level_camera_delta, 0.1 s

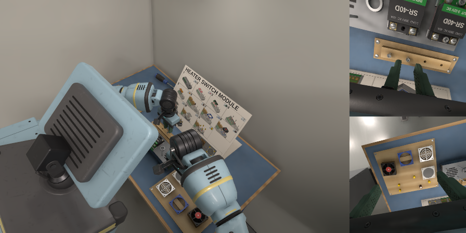R 50 735 346, 0 100 0, -64 0 77, 110. L 2 920 698, 1 100 0, -64 0 77, 26. Base. Camera 973, 3 76 64, 100 -4 0

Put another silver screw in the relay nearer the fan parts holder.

R500500500 L500517500
